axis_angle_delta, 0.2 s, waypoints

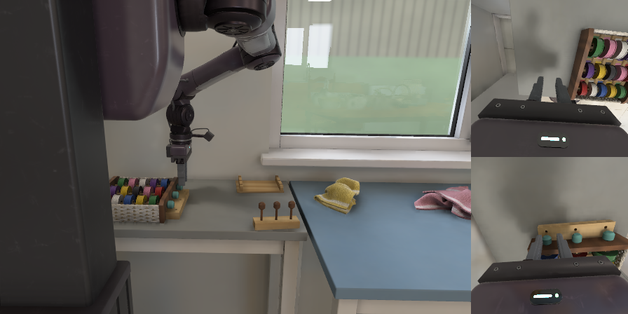R 510 -64 62, 0 0 -100, -100 1 0, 29. L 454 256 146, 0 0 -100, -1 -100 0, 24. Camera -468 -228 411, 96 0 -27, 0 -100 1

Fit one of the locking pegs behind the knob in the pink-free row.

right position: -2.8 -3.8 1.5; rotation: 0.86 0.50 -0.07 0.2
left position: 0.0 -0.1 0.0; rotation: -0.84 -0.53 -0.06 0.1
